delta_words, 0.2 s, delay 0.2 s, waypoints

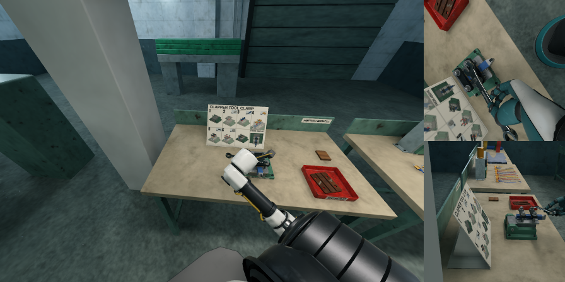R 149 523 489, -4 31 95, 28 92 -28, 0, tips 24 50 118, 28 69 125, 8 58 121, -10 40 67, -22 39 59. Base. Camera 1568, 0 65 76, 100 0 0

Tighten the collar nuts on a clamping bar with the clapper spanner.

R right 2 down 10 tipaway 1t495515491i499490498m498490494r500500500l500500500 B500500499
